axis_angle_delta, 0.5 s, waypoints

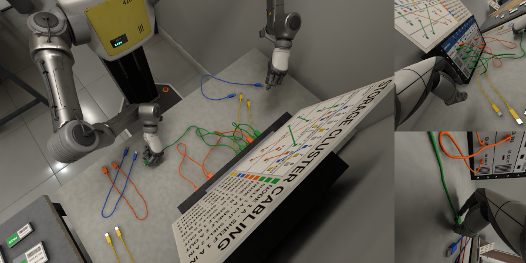R 499 -246 13, 2 -71 -70, 100 2 1, 14, tips 15 29 134, 16 72 135, 7 48 80, -11 43 71. L 623 349 193, 14 -21 -97, -66 71 -25, 11, tips 15 -31 134, 16 -70 135, 7 -47 80, -11 -43 71. Base. Camera 830 -220 941, -29 24 -93, 65 76 -1

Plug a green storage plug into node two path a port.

right position: 0.0 0.0 -0.2; rotation: 0.58 0.79 0.22 0.4; gripper: 0.0; thumb: 0.1 0.5 0.0; index: 0.1 -0.6 0.0; middle: 0.0 0.0 0.0; ring: 0.0 0.0 0.0
left position: 0.0 -0.1 0.0; gripper: 1.2; thumb: 0.0 0.0 0.0; index: 0.0 0.0 0.1; middle: 0.0 0.0 -0.1; ring: 0.0 0.0 -0.1
base: 0.0 0.0 0.0
